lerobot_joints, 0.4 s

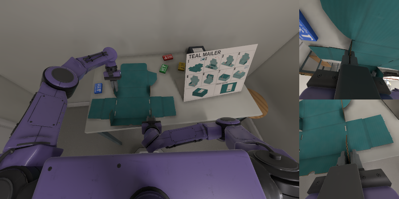R joints 36 27 85 128 -146 -128 138, 335 -18 43, 71 0 -70, 0 -100 0, 22. L joints 89 12 47 41 -9 -111 54, 546 207 47, -50 0 -86, 0 -100 0, 7. Torso joints 779. Base. Head -2 61. Camera 115 -3 676, 48 -2 -88, -4 -100 0
{"right_j1.pos": 36.5, "right_j2.pos": 26.8, "right_j3.pos": 84.9, "right_j4.pos": 128.3, "right_j5.pos": -145.7, "right_j6.pos": -127.9, "right_j7.pos": 138.0, "right_grip.pos": 23, "left_j1.pos": 88.6, "left_j2.pos": 12.4, "left_j3.pos": 47.2, "left_j4.pos": 40.6, "left_j5.pos": -9.4, "left_j6.pos": -111.2, "left_j7.pos": 53.5, "left_grip.pos": 7, "t1.pos": 778.8, "forward.pos": 0.0, "left.pos": 0.0, "turn_left.pos": 0.0, "pan.pos": -2.2, "tilt.pos": 61.3}

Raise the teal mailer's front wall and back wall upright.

{"right_j1.pos": 36.7, "right_j2.pos": 27.0, "right_j3.pos": 86.5, "right_j4.pos": 128.6, "right_j5.pos": -143.1, "right_j6.pos": -127.5, "right_j7.pos": 136.9, "right_grip.pos": 17, "left_j1.pos": 88.5, "left_j2.pos": 12.4, "left_j3.pos": 47.2, "left_j4.pos": 40.5, "left_j5.pos": -9.5, "left_j6.pos": -111.1, "left_j7.pos": 53.5, "left_grip.pos": 0, "t1.pos": 778.7, "forward.pos": 0.0, "left.pos": 0.0, "turn_left.pos": 0.0, "pan.pos": -2.0, "tilt.pos": 61.2}
